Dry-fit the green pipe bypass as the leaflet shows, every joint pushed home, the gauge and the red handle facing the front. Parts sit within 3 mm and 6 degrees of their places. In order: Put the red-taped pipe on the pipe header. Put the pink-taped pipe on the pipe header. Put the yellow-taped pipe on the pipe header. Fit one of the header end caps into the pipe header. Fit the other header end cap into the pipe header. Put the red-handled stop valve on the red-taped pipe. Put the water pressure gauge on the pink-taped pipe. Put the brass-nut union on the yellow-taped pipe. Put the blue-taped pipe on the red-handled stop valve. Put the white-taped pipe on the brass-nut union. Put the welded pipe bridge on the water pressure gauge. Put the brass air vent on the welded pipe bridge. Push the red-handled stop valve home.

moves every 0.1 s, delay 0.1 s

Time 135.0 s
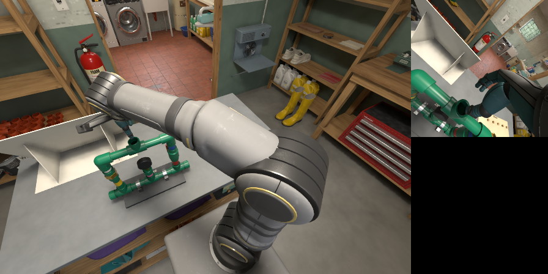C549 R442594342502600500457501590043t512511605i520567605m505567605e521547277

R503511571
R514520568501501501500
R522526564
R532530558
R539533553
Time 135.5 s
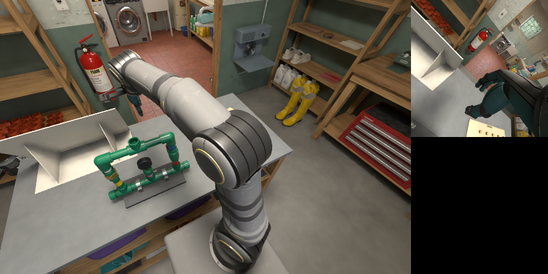C549 R443598369502600499458502591044t512511605i520567605m505568605e508549288

R547535546501501500500
R551536540
R555535533
R558535527500501501500
R561534522
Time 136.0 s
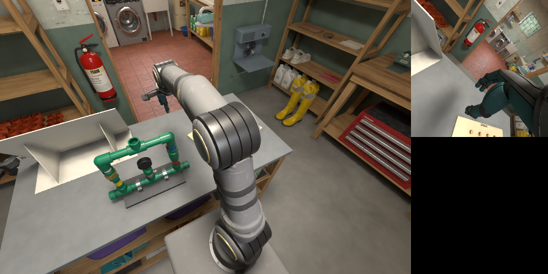C549 R461612388502600500458501591044t512511605i520567605m505568605e508551296

R563534518
R564534514501501500500
R565534510
R565535506500502500500
R564536503
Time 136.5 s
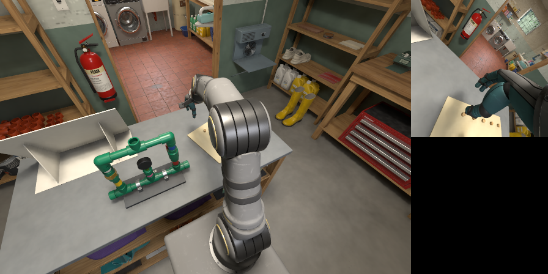C549 R487626395501600500459500591044t512511605i520567605m505568605e514552300

R561539501e517505514
R555541499e517507516
R540539498
R525533498
R512521499
